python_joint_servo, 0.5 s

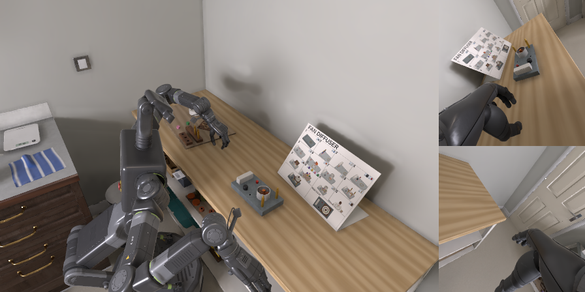R joints 119 112 -72 114 -109 97 -141, 300 -604 182, 0 0 -100, 70 -71 0, 96, tips 15 -12 123, 21 106 124, 4 106 125, -13 107 122, -28 104 102. L joints 118 64 -90 128 92 -62 21, 426 157 130, 0 -1 -100, -69 72 -1, 37, tips 15 -20 124, 24 -73 125, 6 -73 125, -10 -40 66, -21 -39 60. Torso joints 164. Base. Camera 90 -1040 1033, 22 78 -59, 96 -28 -1
right.servo_j([2.075, 1.946, -1.265, 1.984, -1.901, 1.689, -2.454])
right.gripper.move(0.096)
right.move_thumb(0.015, -0.012, 0.123)
right.move_index(0.021, 0.106, 0.124)
right.move_middle(0.004, 0.106, 0.125)
right.move_ring(-0.013, 0.107, 0.122)
right.move_little(-0.028, 0.104, 0.102)
left.servo_j([2.055, 1.116, -1.567, 2.234, 1.614, -1.082, 0.374])
left.gripper.move(0.037)
left.move_thumb(0.015, -0.020, 0.124)
left.move_index(0.024, -0.073, 0.125)
left.move_middle(0.006, -0.073, 0.125)
left.move_ring(-0.010, -0.040, 0.066)
left.move_little(-0.021, -0.039, 0.060)
torso.move(0.164)
base.move(0.000, 0.000, 0.000)

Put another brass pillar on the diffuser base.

right.servo_j([2.075, 1.947, -1.265, 1.984, -1.902, 1.689, -2.454])
left.servo_j([2.023, 1.557, -1.488, 2.233, 1.798, -1.190, -0.015])
left.gripper.move(0.038)
left.move_thumb(0.015, -0.021, 0.124)
left.move_ring(-0.010, -0.041, 0.066)
left.move_little(-0.022, -0.039, 0.059)
